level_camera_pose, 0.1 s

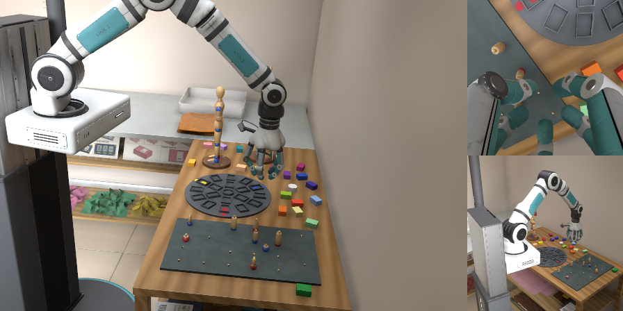R 131 606 1220, -1 100 0, 100 1 -4, 36, tips 0 -26 147, 25 -8 147, 15 21 146, -15 21 147, -25 -8 146. Base. Camera 790, 3 41 91, 100 -6 0
R533651555499600500600501496036t500500500i500500500m500500500r500500500l500500500 B500500500

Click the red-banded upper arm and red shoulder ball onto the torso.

R537659545499600499599501489036r501500500
